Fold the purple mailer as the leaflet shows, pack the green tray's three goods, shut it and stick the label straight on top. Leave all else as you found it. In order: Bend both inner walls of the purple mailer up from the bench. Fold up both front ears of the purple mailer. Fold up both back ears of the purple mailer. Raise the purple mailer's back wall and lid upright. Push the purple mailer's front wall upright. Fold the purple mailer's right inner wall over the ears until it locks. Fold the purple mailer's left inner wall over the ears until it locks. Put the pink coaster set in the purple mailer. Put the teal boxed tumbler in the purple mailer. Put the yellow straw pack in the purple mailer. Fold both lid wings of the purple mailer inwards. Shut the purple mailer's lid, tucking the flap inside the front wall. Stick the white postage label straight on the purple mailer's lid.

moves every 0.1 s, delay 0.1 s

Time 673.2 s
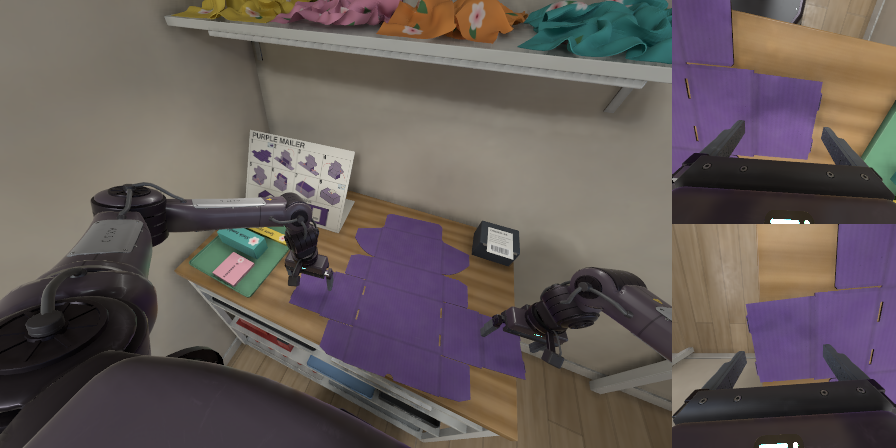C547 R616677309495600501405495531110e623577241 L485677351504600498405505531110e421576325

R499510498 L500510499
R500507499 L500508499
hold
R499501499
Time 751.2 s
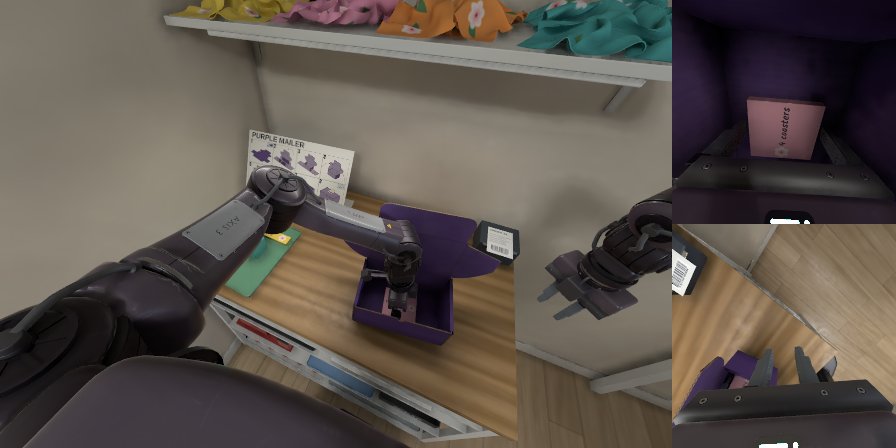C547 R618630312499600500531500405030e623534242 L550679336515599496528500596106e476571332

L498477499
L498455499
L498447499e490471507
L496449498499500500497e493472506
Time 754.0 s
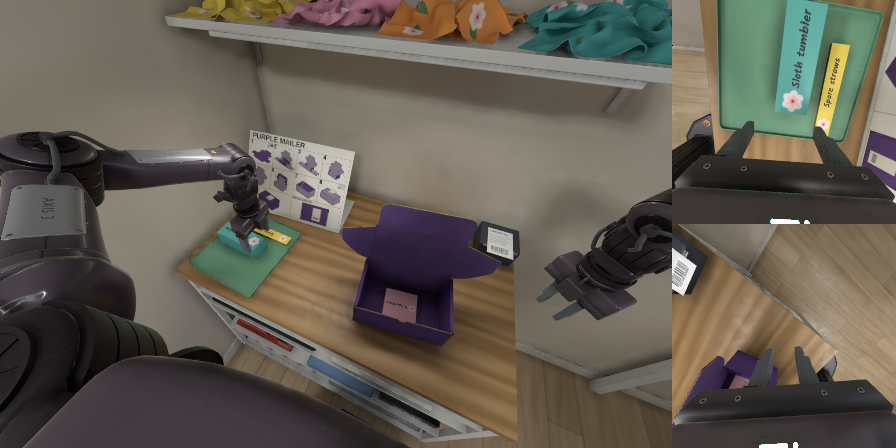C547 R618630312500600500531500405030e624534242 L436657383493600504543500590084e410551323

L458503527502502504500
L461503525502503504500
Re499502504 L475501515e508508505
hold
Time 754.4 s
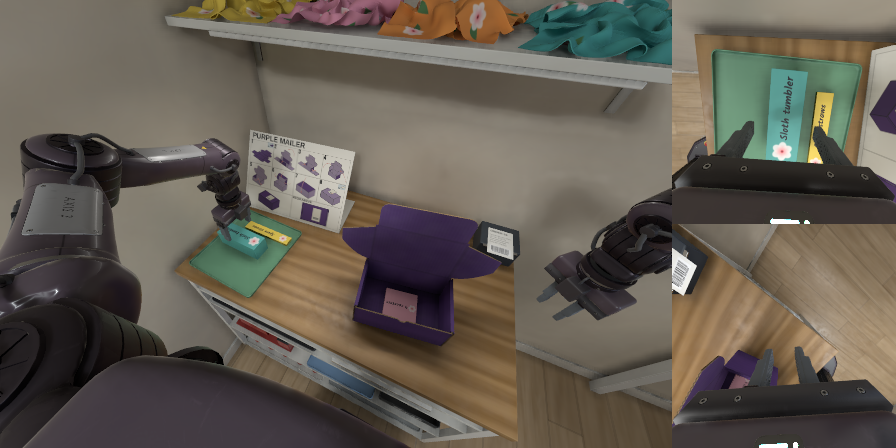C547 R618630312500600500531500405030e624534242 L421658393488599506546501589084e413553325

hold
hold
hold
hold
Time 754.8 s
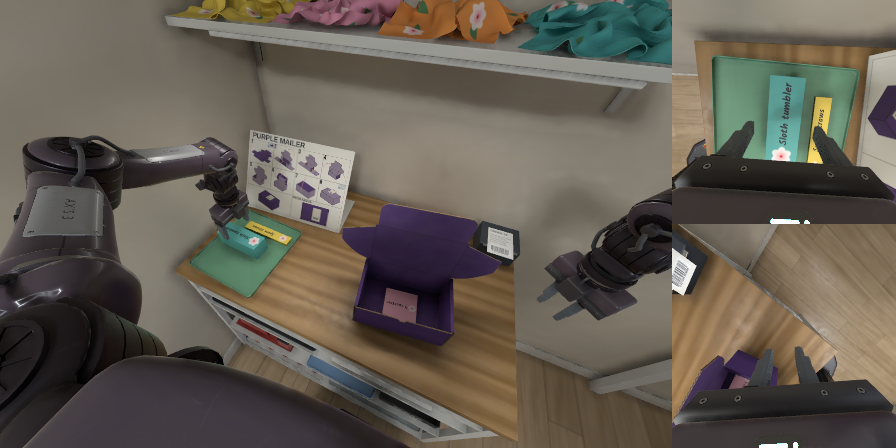C547 R618630312500600500531500405030e624534242 L420658394488599506546500589084e413554325

L501499498
L502499498
L502499498
hold
hold
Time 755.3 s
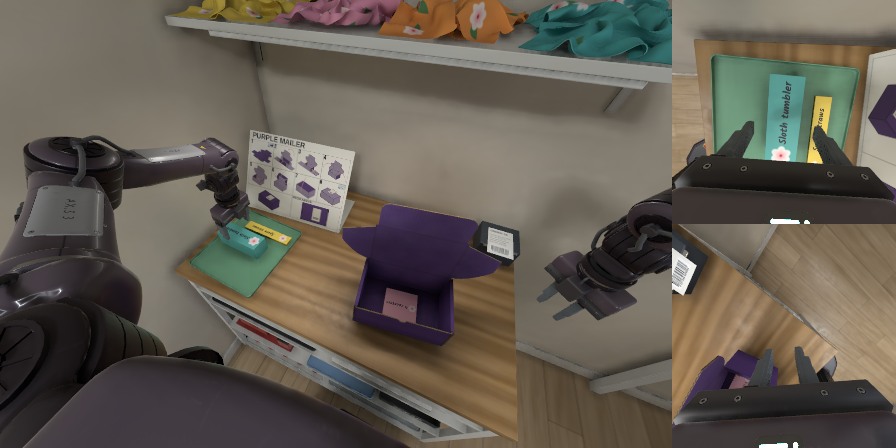C547 R618630312500600500531500405030e624534242 L421658394488599506546500589084e413554325

hold
L500513498501500500496
L500527497
L500528497
L501523499
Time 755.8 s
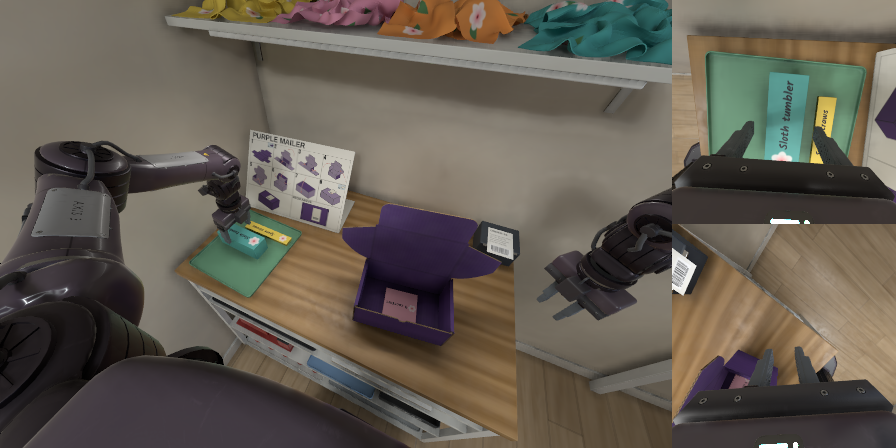C547 R618630312500600500531500405030e624534242 L420665393488599507546500589084e414557326

L500521499500500500496
L500519499
L500510498500500500497
L501502498
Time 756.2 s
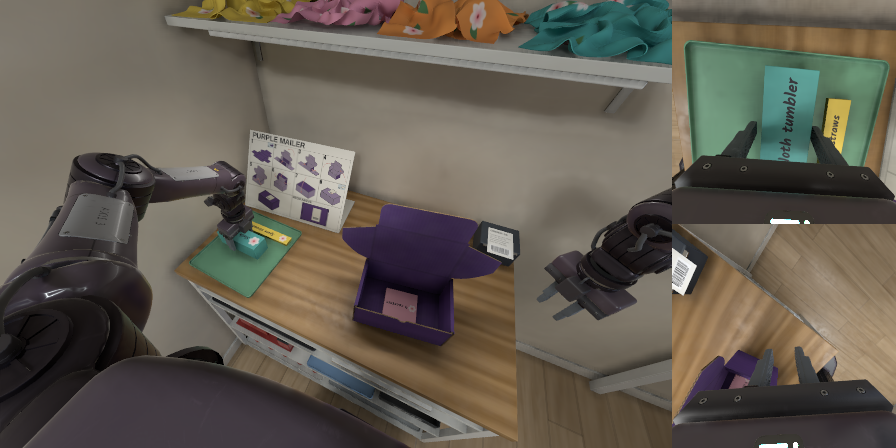C547 R618630312500600500531500405030e624534242 L420675393488599506546500589076e419562328

hold
L500498498501500500496
hold
L500498499500500500496
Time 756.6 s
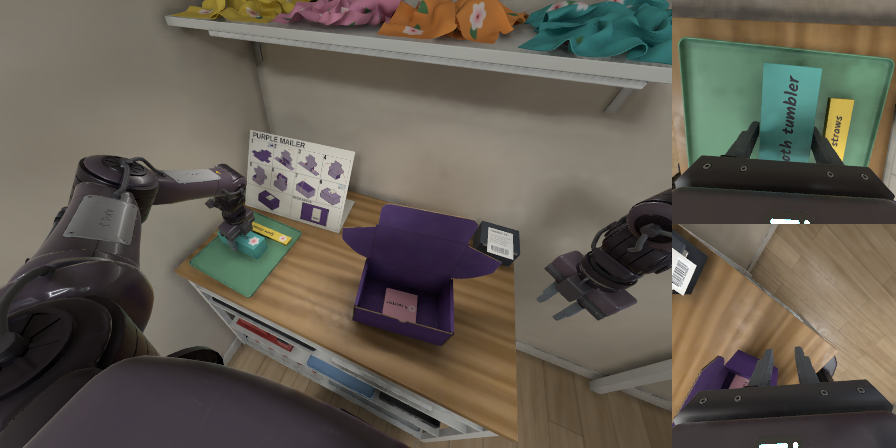C547 R618630312500600500531500405030e624534242 L420676393488599507546500589069e419563328

hold
L501499498500500500496
hold
L500499498500500500496
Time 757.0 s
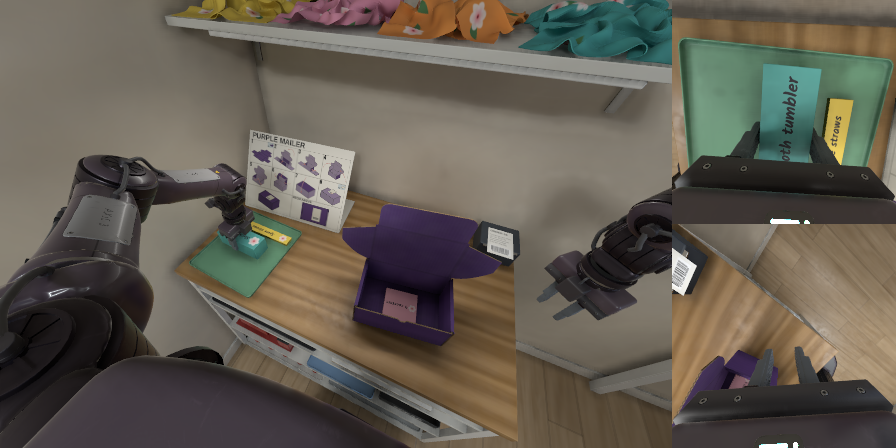C547 R618630312500600500531500405030e624534242 L421676393488599507546500589061e419563328

hold
L500499499500500500496
hold
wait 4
L502482497
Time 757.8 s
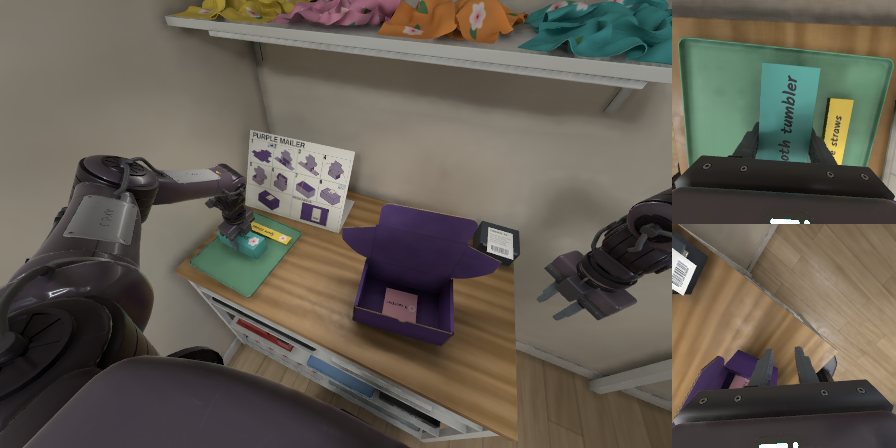C547 R618630312500600500531500405030e624534242 L421676393488599506546500589058e419563328

L507467494
L519468486500499500500
L531477477500498500500
L539482473500498500500e495489497
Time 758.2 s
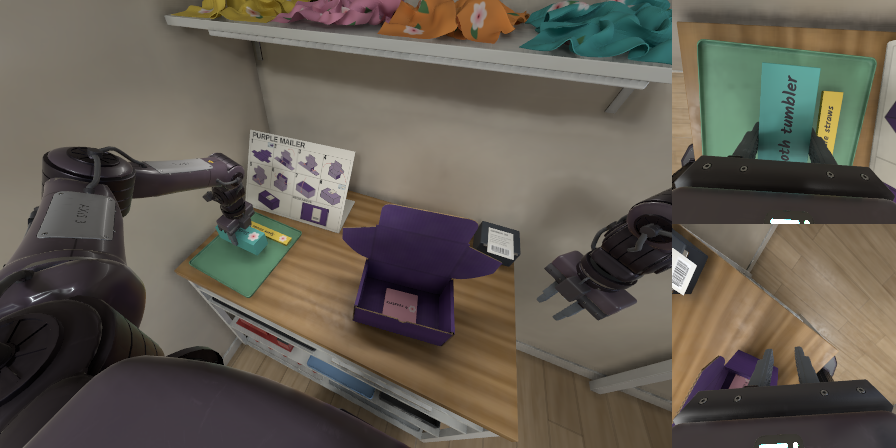C548 R618630312500600500531500405030e624534242 L425666390488599507546500589058e414557325

L541485472500497500500
L541486472
L541486472500498500500
L541485472500497500500
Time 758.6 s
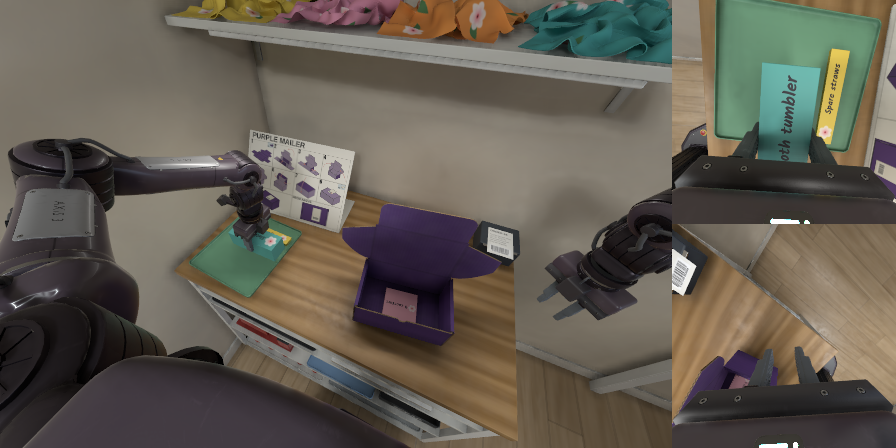C547 R618630312500600500531500405030e624534242 L444659378487599507542499591058e411553323

L541485472499497500500
Re499500503 L541485472499498500500e516495510
L541486472500498500500e518494511
L541486472500497500500e520497512
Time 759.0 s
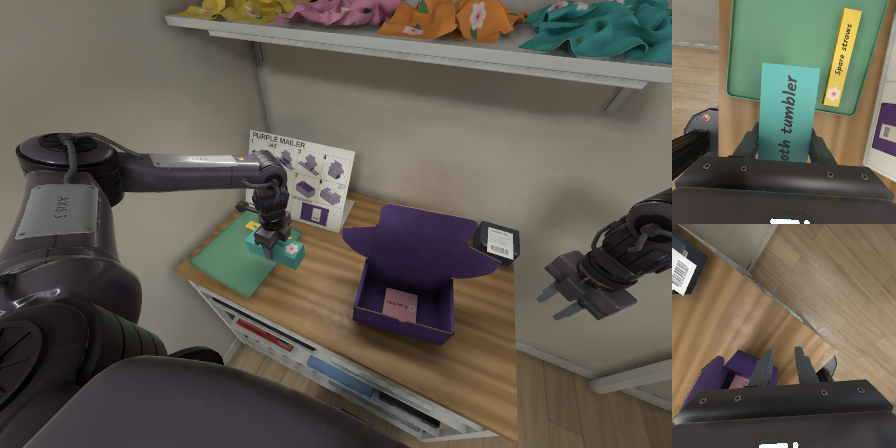C547 R618630312500600500531500405030e624534242 L460653367487599506539500592058e414552326

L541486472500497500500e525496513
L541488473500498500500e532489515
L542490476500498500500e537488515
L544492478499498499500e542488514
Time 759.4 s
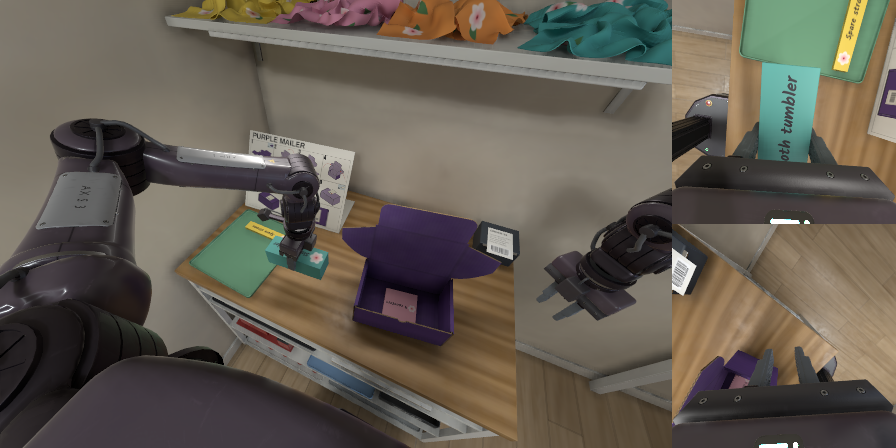C547 R618631312500600500531500405030e624535242 L481648354486599506535499594058e428548333

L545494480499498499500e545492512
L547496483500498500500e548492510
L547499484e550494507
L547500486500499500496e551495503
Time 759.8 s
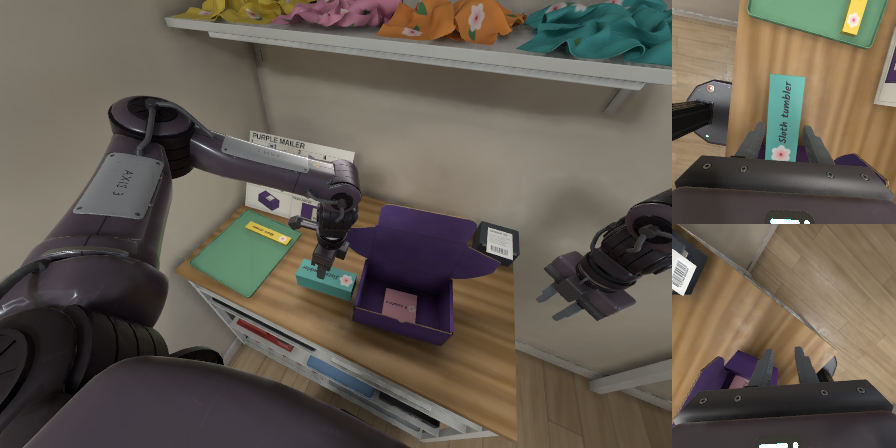C547 R618631312500600500531500405030e624534242 L499646347486599505532500595054e443545337

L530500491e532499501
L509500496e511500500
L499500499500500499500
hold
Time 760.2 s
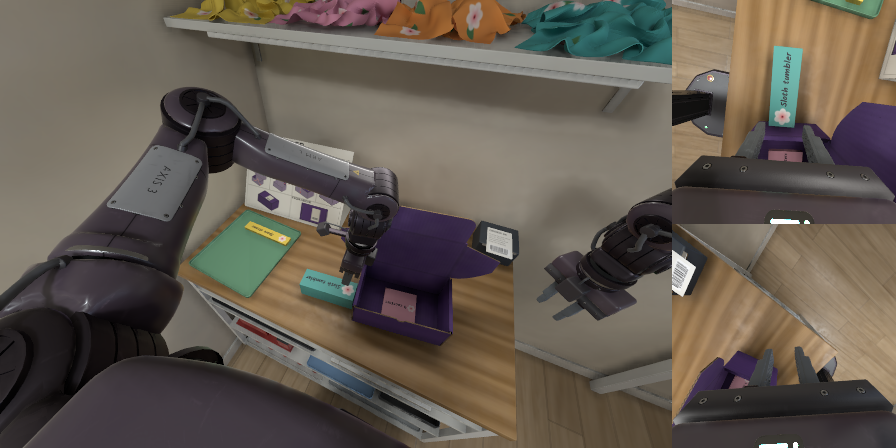C547 R618631312499600500531500405030e623534242 L512646343486599505531500595050e456543337

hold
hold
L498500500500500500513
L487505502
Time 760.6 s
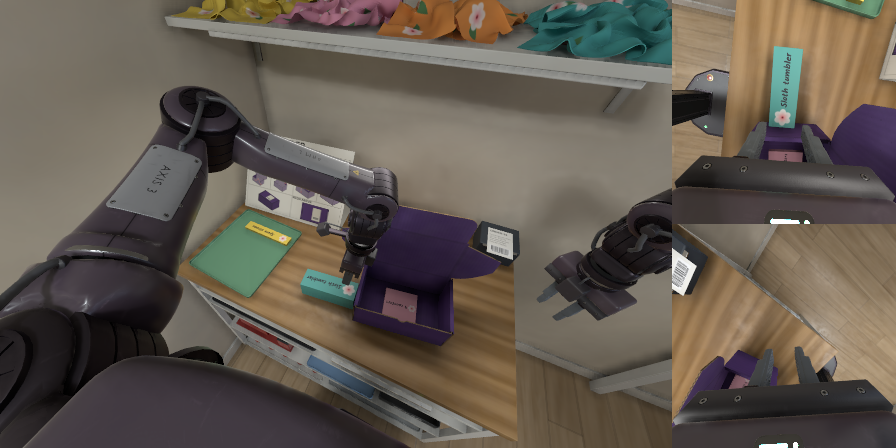C547 R618630312499600500531500405030e624534242 L512646343487599504531500595050e456543337

L476511505500500500528
L471514507
L472515507500500499530
L479520505
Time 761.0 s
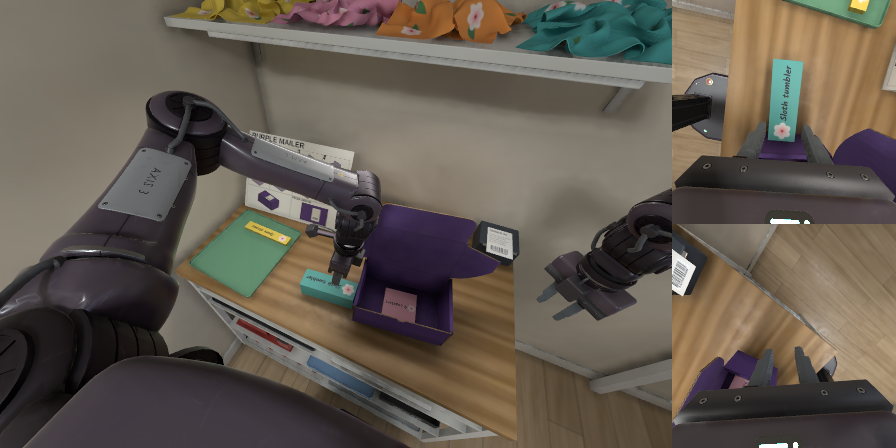C547 R618630312499600500531500405030e623534242 L504650346486599504531500595058e449545337

L488526502500500500504
L494530500
L498531500
L500528499e506523500
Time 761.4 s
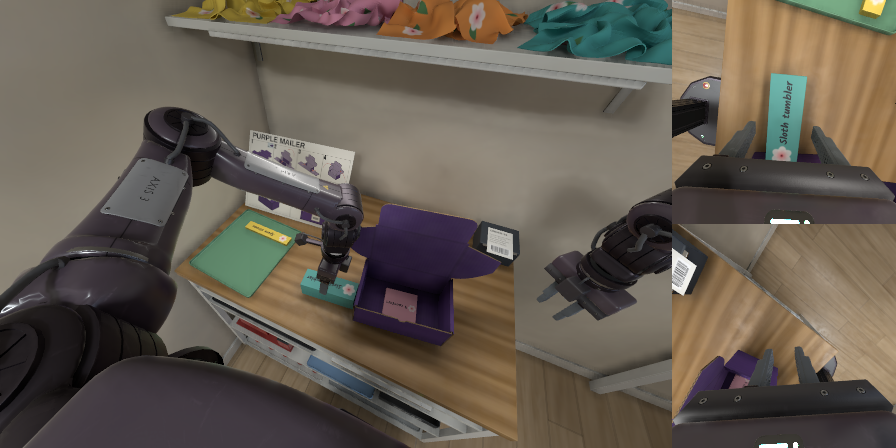C547 R618630312499600500531500405030e624534242 L498662347487599504531500595080e447551338

L500524499
L499523499
L499522499
L499512499
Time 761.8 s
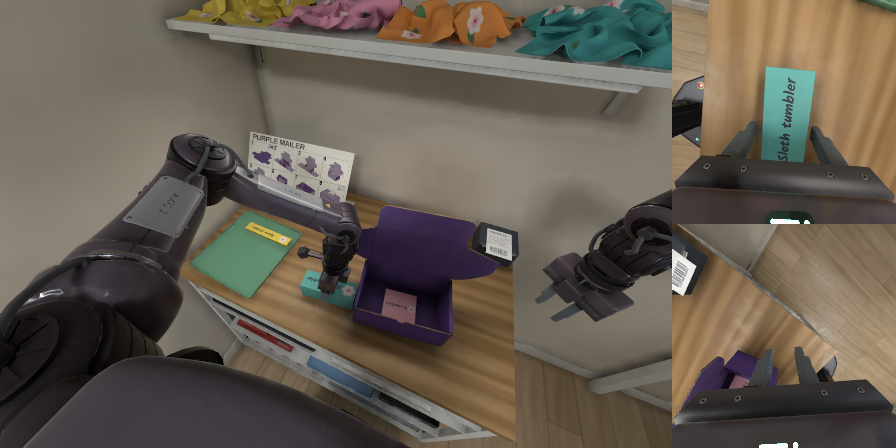C547 R618632312499600500531500405030e624535243 L498675347487599504531500595076e449561337

L499503499
hold
L499499499500500500494
hold
hold
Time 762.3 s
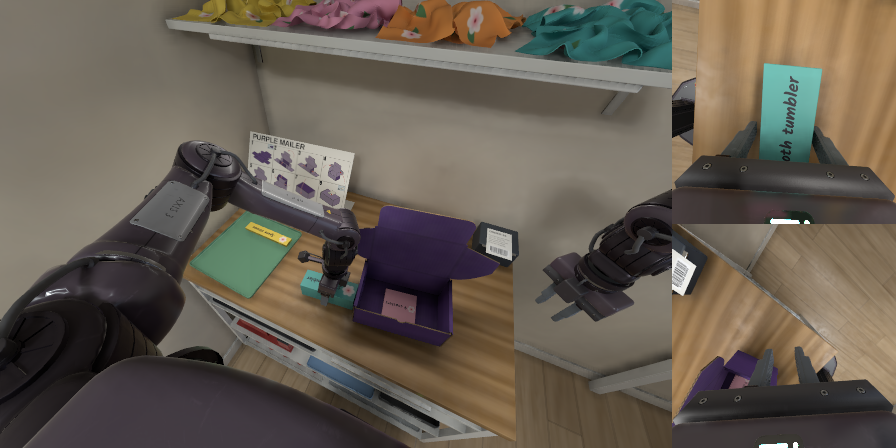C547 R618632312499600500531500405030e624535243 L498678347487599504531500595076e450563337

hold
L500499500500500500494
hold
L499499499500500500494
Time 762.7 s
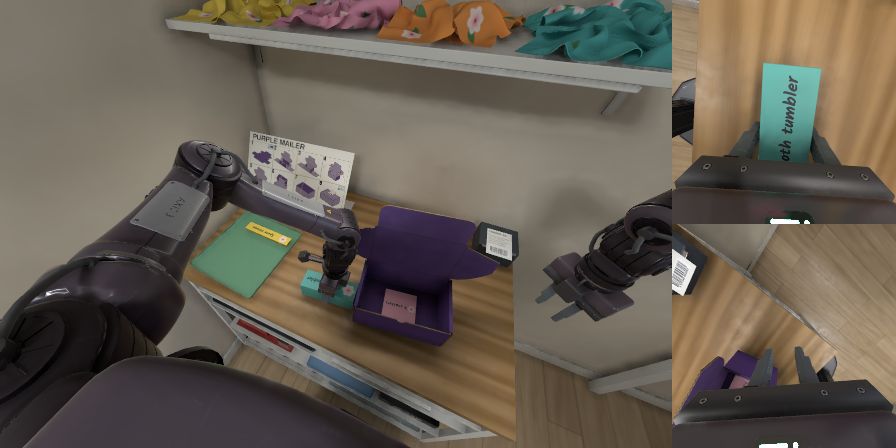C547 R618632312499600500531500405030e624535243 L498678347487599504531500595064e450563337

hold
L499500499500500500494
hold
hold
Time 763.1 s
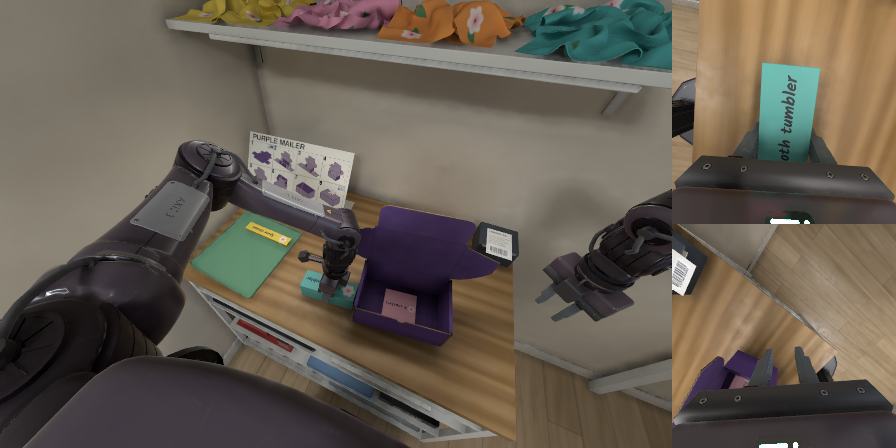C547 R618632312499600500531500405030e624535243 L498678347487599504531500595058e450563337

hold
L496489500
L494478501
L496468501
L497462499
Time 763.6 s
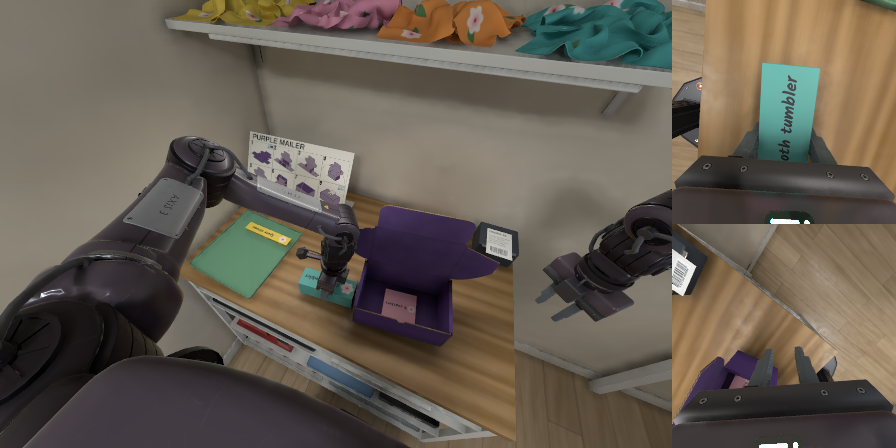C547 R618632312499600500531500405030e624535242 L496672347487599504531500595058e446558337

L498460499
L499460499e493478499
L499460500
L499463499
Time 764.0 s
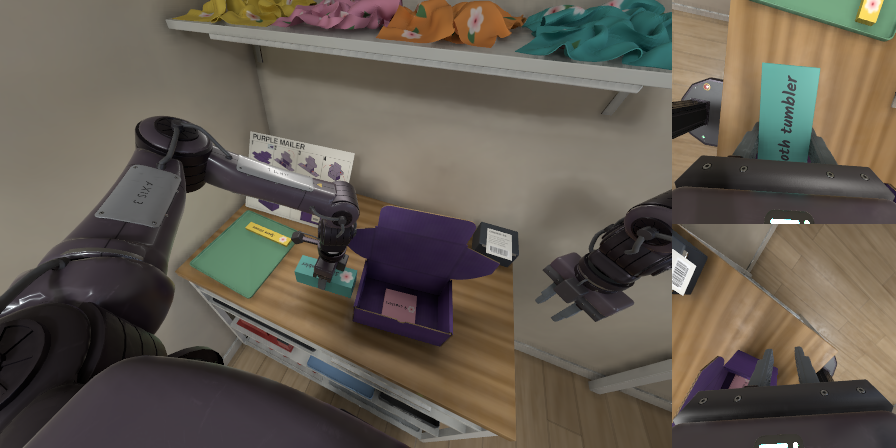C547 R618632312499600500531500405030e624535243 L496657348487599504531500595058e442551337

L499477499
hold
hold
hold
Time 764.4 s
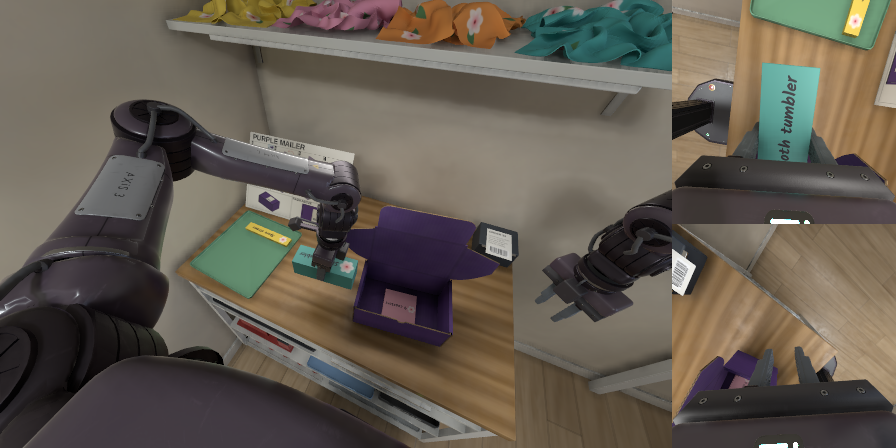C547 R618632312499600500531500405030e624535243 L496647348486599504531501595058e440547336

hold
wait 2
L498499499
hold
hold
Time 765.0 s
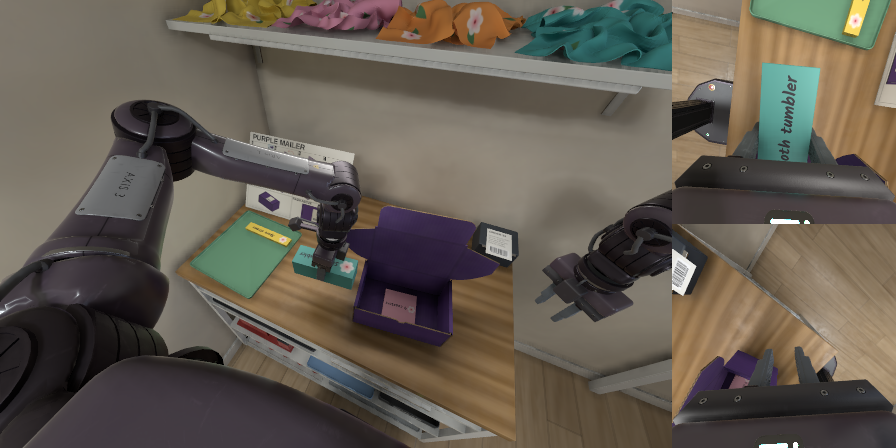C547 R618632312499600500531500405030e624535243 L496647348486599504531501595058e439547336

hold
L520499493501500500490e524496503
L540500488e545492505
L548499487500499500500e551495503
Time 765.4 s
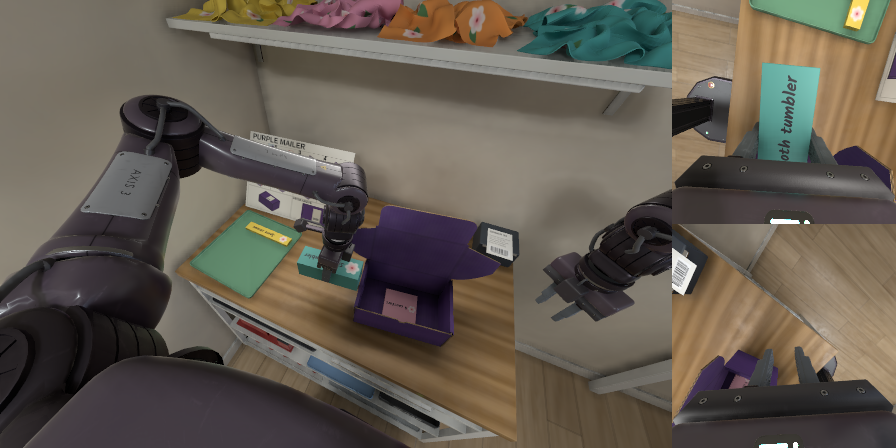C547 R618631312500600500531500405030e624534242 L502647346487599505531500595058e444545336

L549500486e551494499
L546501486500499500500e549498496
L545499487e548503493
L545500486500499499500e547507490
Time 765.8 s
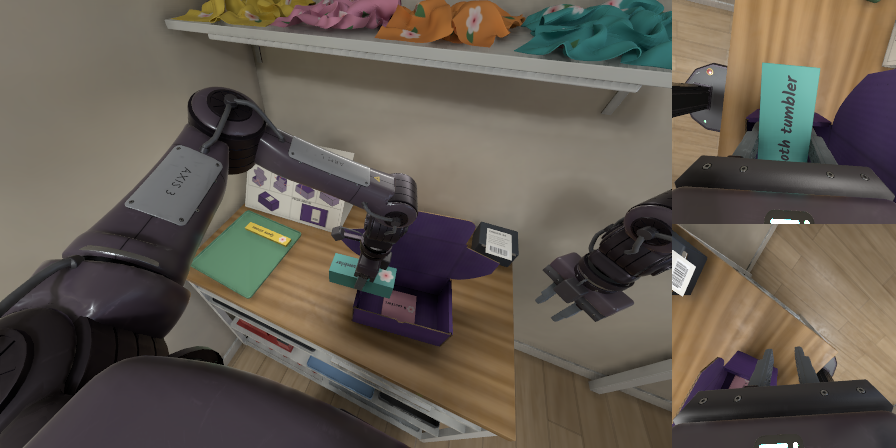C547 R618632312499600500531500405030e623535243 L525647340486599504530500596058e470544336

L545500487e542512489
L543501488500499500500
L538506489500499500500
L526516493
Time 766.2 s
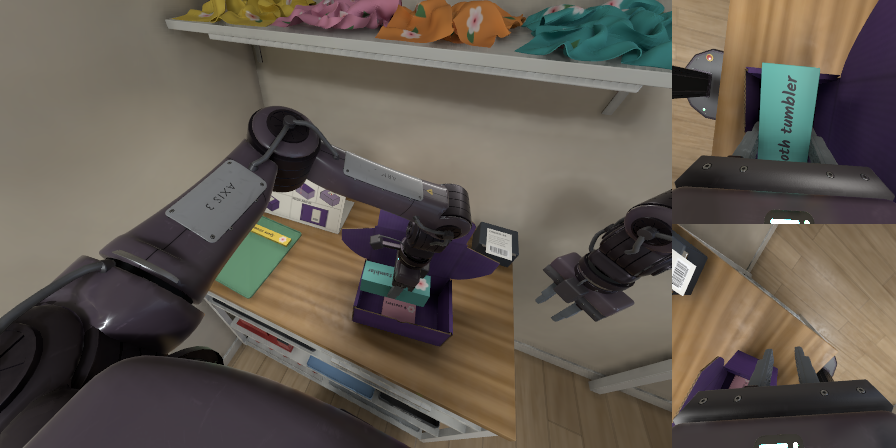C547 R618632312499600500531500405030e623535243 L545649335486599503528501596058e488549330

L512527497
L503535500
L499537501
L498533500
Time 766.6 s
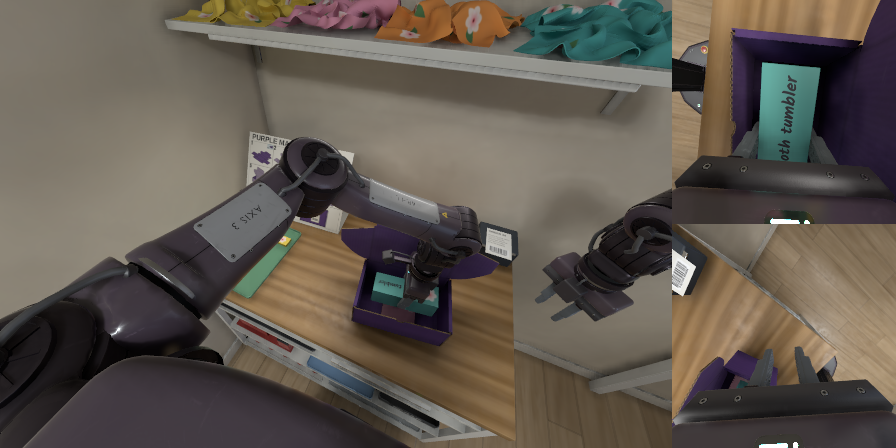C547 R618632312499600500531500405030e623535243 L549664334486599503528501596058e494559326

L499526500
L499518499
L498513499501500500511
L498507499
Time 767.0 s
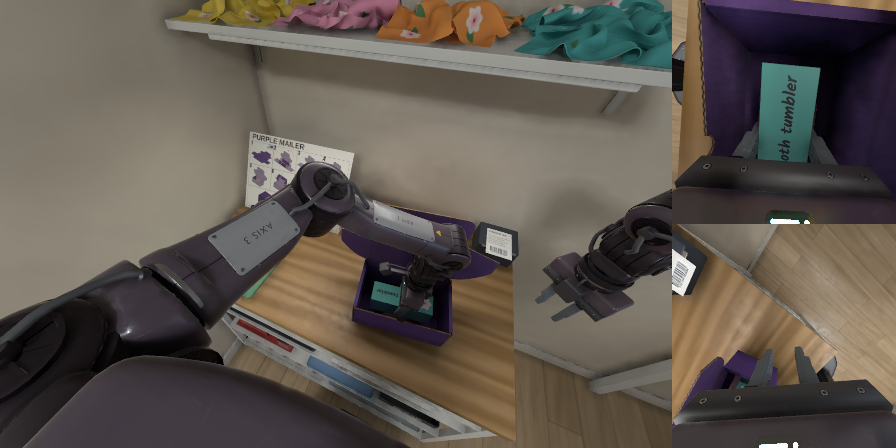C547 R618632312499600500531500405030e623535243 L549673335486599504528500596058e495564325

hold
hold
hold
L499499500
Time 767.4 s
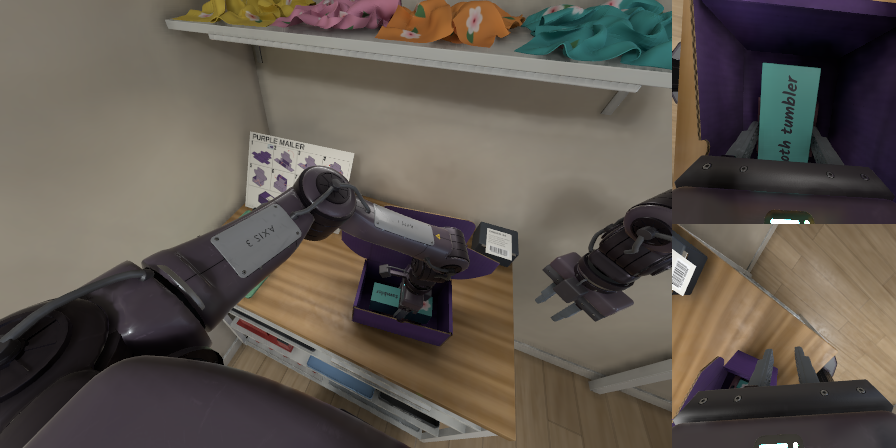C547 R618632312499600500531500405030e623535243 L549674335486599504528500596069e496565324

hold
hold
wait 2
L497499500
hold
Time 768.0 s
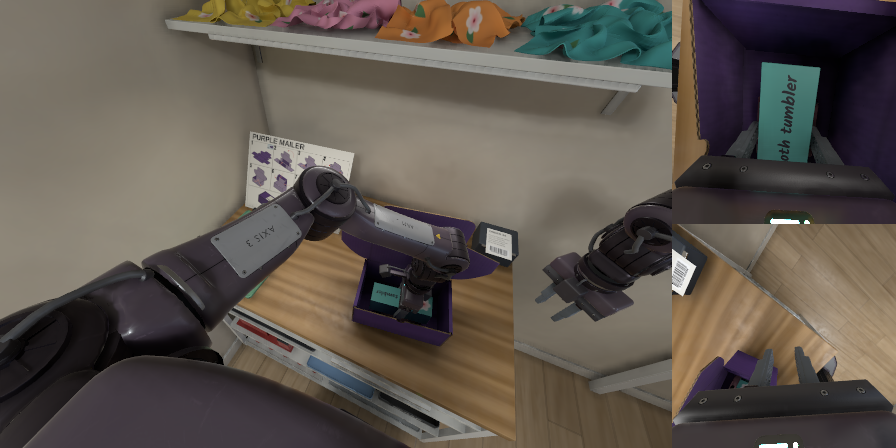C547 R618632312499600500531500405030e623535243 L549674335486599504528500596069e496565324

hold
hold
L498476499e498484504
L497455499e492471509
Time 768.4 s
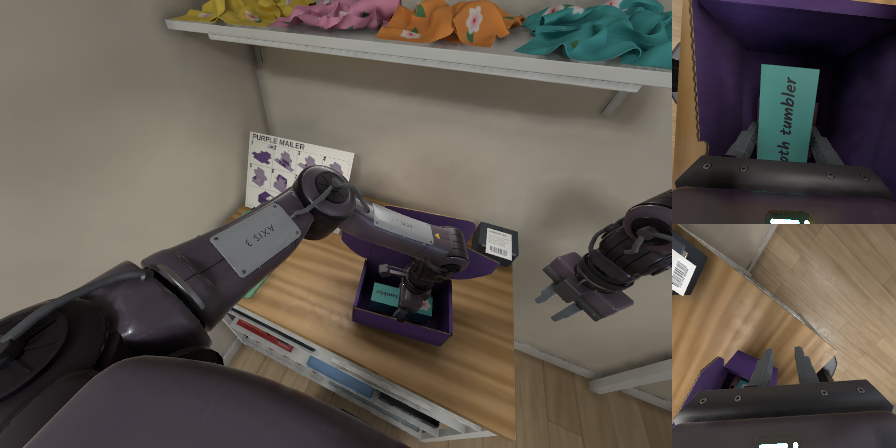C547 R618632312499600500531500405030e623535243 L548673335486599504528500596069e495562325

L494450499e489470510
L488458500e487471509
L474474506e476477513
L459489510499500500497e466485515
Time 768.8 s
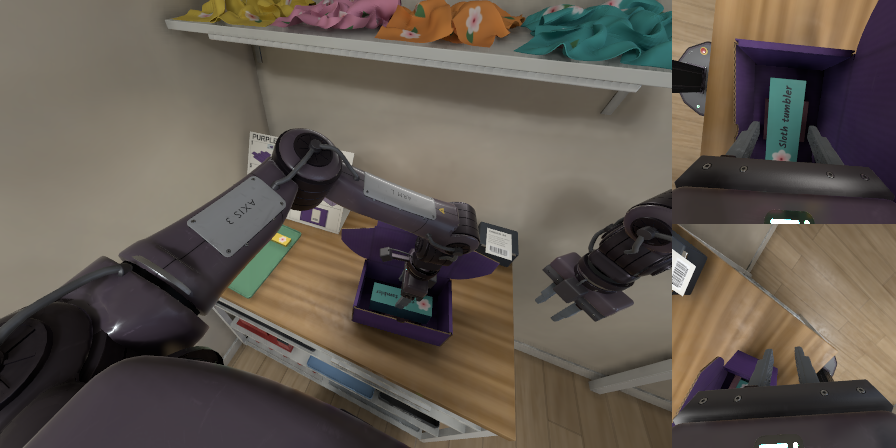C547 R618632312499600500531500405030e623535243 L546655335487599505528499596069e490552329

L450497512499501500500
L448499512
L449500512500501501500
L450500512500501501494
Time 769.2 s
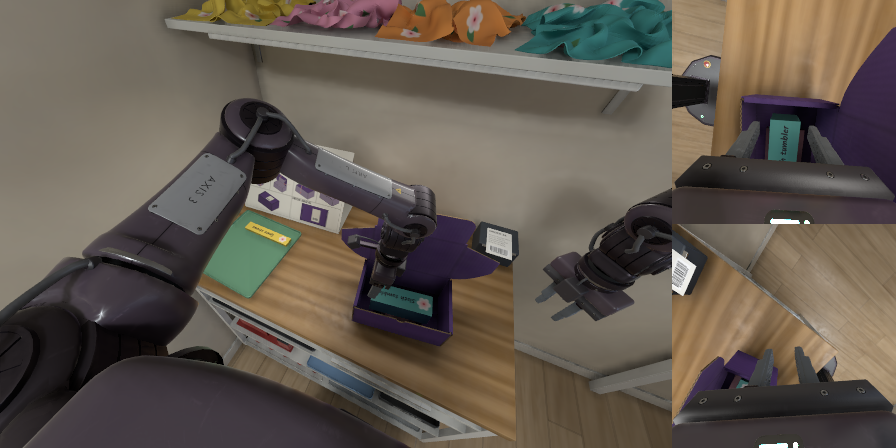C547 R618631312499600500531500405030e623534242 L524652341487599504529500596066e467545336

L449499511
L449499512500501500500e457494501
L450500514e461493498
L452501515500501500497e464496496
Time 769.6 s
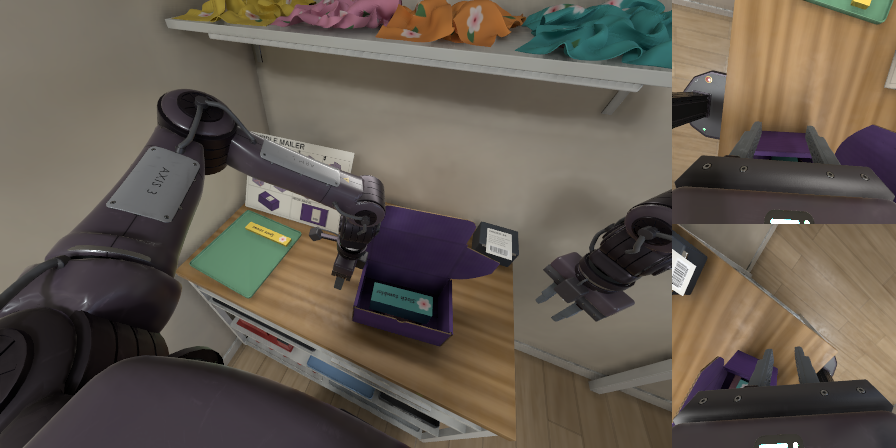C547 R618632312499600500531500405030e623535243 L504652346486599504531500595063e451544337

L454502519500501501500e462503494
L457502523501502501500e465508493
L460504528501502501500e470511493
L463505532500502501500e477511494
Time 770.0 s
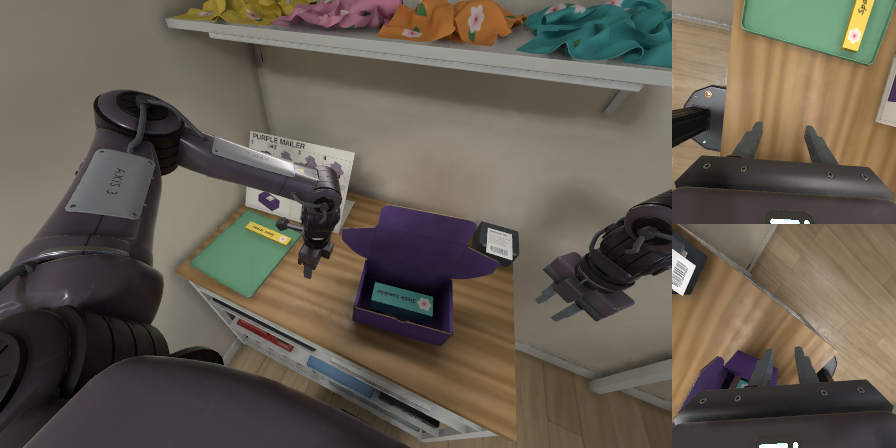C547 R618631312499600500531500405030e624535243 L485653354486599505533500595060e434544335

L465506535500503501500e486511496
L467507537501503501500e490512497
L468507538501502500500
L468507538500502500500
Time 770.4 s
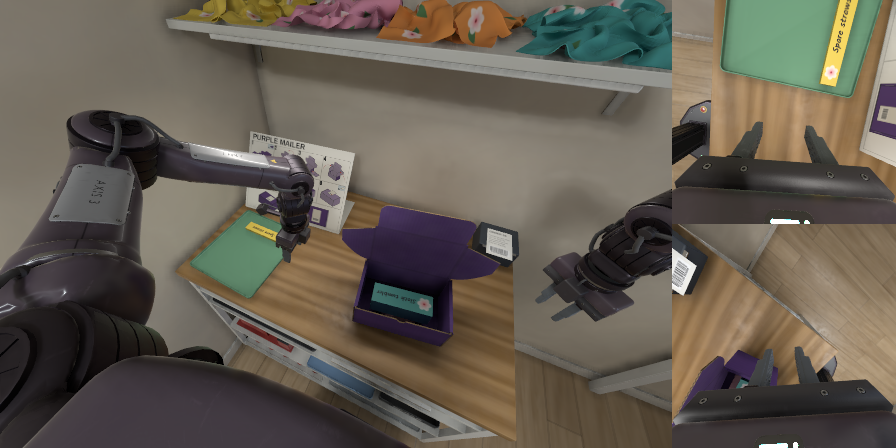C547 R618632312500600500531500405030e624535243 L467657372485599506537500593060e425550332

L468507538501503501500
L469507538501503501500
L469506539501503501500
L469506539501503500500
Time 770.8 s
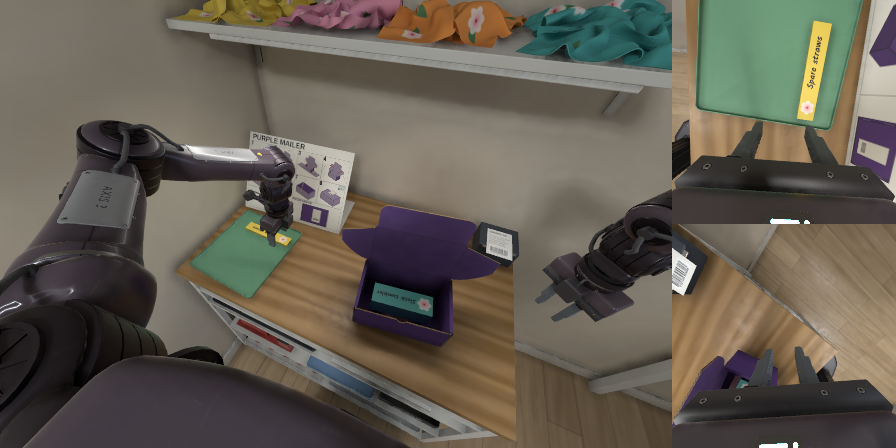C547 R618632312500600500531500405030e624535243 L455660387485599506540501592060e427552332

L468507538501503500500
L470507535
L483503521501501501500
L495499506
